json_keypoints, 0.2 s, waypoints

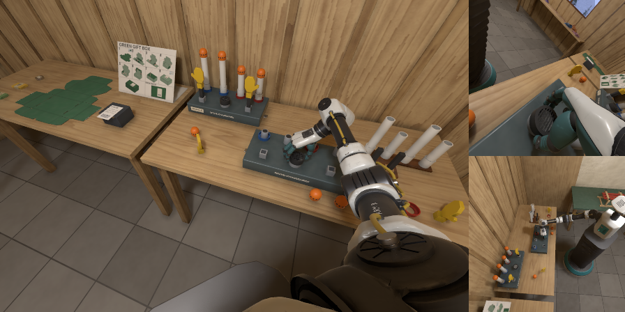R 446 -502 102, 1 0 -100, 42 91 0, 61, tips 15 8 124, 24 85 125, 6 85 125, -10 40 66, -22 39 60. Base. Head -25 48. Camera 66 -40 721, 60 -28 -75, -42 -91 0
{"arm": {"points": [445.4, -501.9, 221.9, 429.0, -539.0, 101.8, 463.0, -465.0, 101.9], "thumb": [15.0, 8.4, 124.5], "index": [24.1, 85.0, 125.5], "middle": [6.4, 84.6, 125.4], "ring": [-10.0, 40.1, 65.7], "little": [-21.6, 39.3, 59.6]}, "base": [0.0, 0.0, 0.000], "head": [-0.435, 0.839]}

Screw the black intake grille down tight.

{"arm": {"points": [445.9, -502.0, 221.6, 441.2, -542.6, 101.6, 451.3, -461.9, 101.5], "thumb": [15.4, 8.4, 124.5], "index": [24.1, 84.0, 125.4], "middle": [7.4, 84.0, 125.4], "ring": [-9.9, 40.1, 65.7], "little": [-21.2, 39.4, 59.0]}, "base": [-0.4, -0.4, 0.000]}
